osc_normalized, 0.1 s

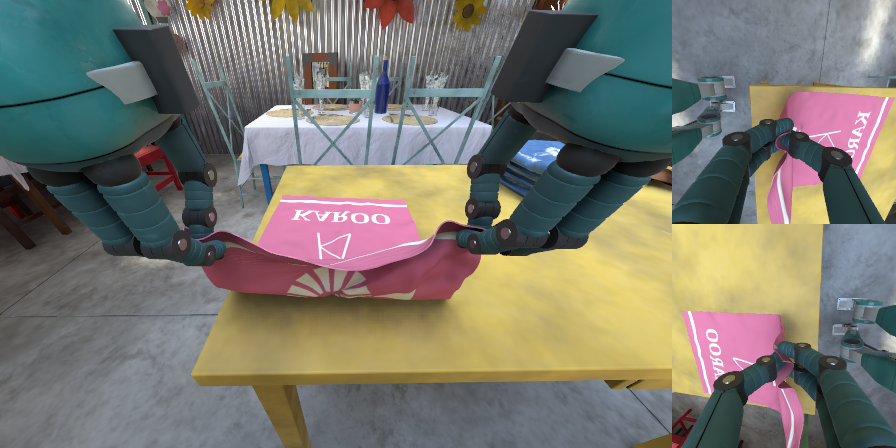R 344 -123 946, 21 2 -98, -98 0 -21, 0, tips 0 -5 145, 12 1 147, -12 1 146. L 340 111 943, 20 1 -98, 98 0 20, 0, tips 0 2 144, 12 2 145, -12 -4 147. Base. Head 0 35. Camera 196 -1 1058, 82 0 -57, 0 -100 0

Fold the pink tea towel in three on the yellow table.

[-0.002, 0.000, 0.001, 0.000, 0.000, 0.000, 1.00, 0.000, 0.000, 0.000, 0.000, 0.000, 0.000, 0.000, 0.000, 0.000, 0.000, 0.000, 0.000, 0.000, 0.000, 0.000, 1.00, 0.000, 0.000, 0.000, 0.000, 0.000, 0.000, 0.000, 0.000, 0.000, 0.021, 0.014, -0.007, 0.000, 0.000]
